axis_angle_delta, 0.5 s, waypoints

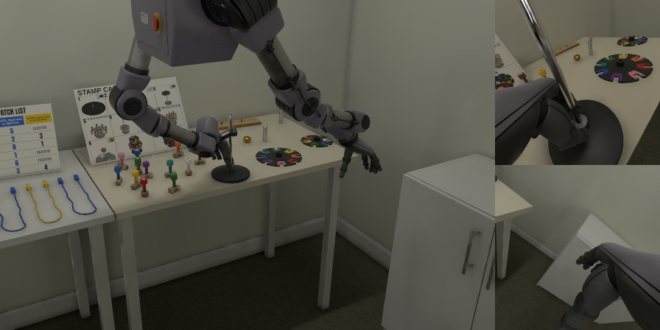R 604 17 890, 0 0 -100, 100 0 0, 96, tips 15 -12 123, 26 105 124, 5 106 125, -16 106 122, -40 102 103. L 308 359 842, 32 -15 -94, -42 -91 0, 21, tips 15 -28 124, 22 -64 126, 5 -64 125, -12 -43 56, -28 -40 51. Base. Camera -495 -1166 1608, 45 79 -41, 87 -49 1

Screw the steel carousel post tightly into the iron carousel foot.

right position: 0.0 0.0 0.0; rotation: -0.79 -0.62 0.00 0.1
left position: 0.0 0.0 0.0; rotation: -0.01 0.00 -1.00 35.9; gripper: 0.6; thumb: 0.1 -1.0 -0.2; index: -0.1 0.8 -0.2; middle: 0.0 0.3 -0.1; ring: 0.0 0.0 0.0; little: 0.0 0.0 0.0
base: 0.0 0.0 0.0
